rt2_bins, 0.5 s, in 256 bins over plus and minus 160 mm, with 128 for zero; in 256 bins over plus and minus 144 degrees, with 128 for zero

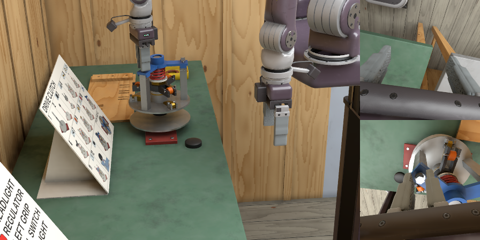R 513 -185 244, 0 0 -100, 28 -96 -1, 23. L 230 330 250, 0 0 -100, 0 100 0, 94. Base. Camera 539 1545 856, -7 -90 -42, -100 9 -3

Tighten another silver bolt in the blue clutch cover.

0 128 128 128 128 128 166 193 128 128 128 128 128 128 0 128 128 128
